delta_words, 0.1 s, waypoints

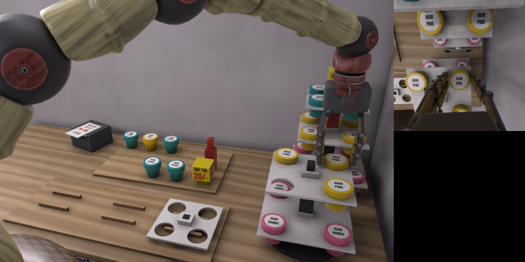R 319 415 704, 0 100 0, 95 0 -30, 62. Base. Camera 618, -2 43 90, 100 4 0

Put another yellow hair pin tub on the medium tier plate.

R right 0 tipaway 0 open 7 B500501500
